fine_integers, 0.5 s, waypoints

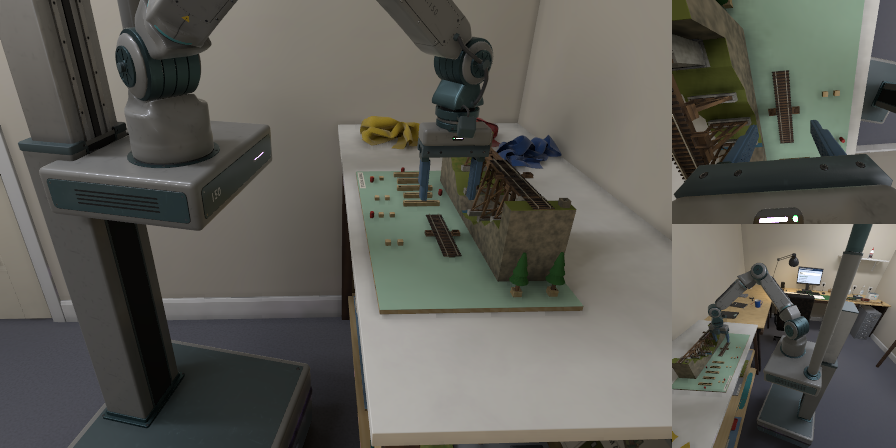R 563 40 98, 0 1 -100, -97 -26 0, 74. Base. Camera 548 -745 440, -21 86 -47, 97 23 0
56321,3983,9785,-24885,19093,42,7396,0,0,0

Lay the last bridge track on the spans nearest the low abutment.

56340,4073,2287,-24889,19081,32,7396,1,-1,4
